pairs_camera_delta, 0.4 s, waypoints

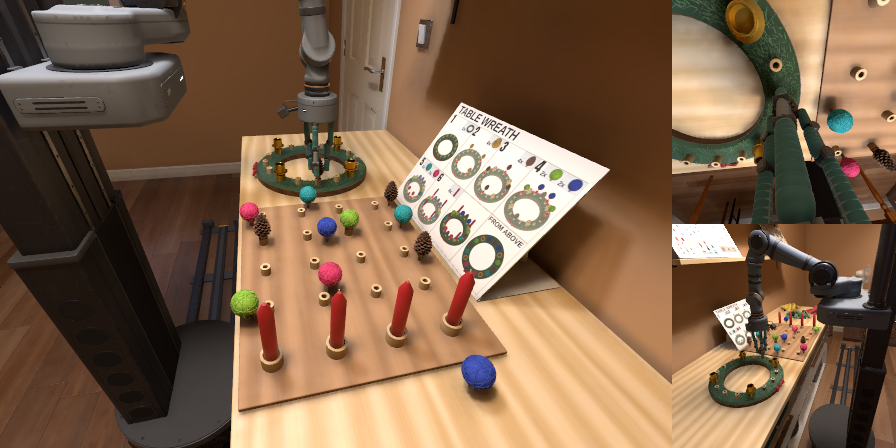R -52 -162 902, -2 83 56, 80 35 -48, 38. Base. Camera 457, 3 -83 -56

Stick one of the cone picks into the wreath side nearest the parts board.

position x=+0 y=+6 z=+4 grip=-4 | base forward=+0 left=+0 turn_left=+0.0
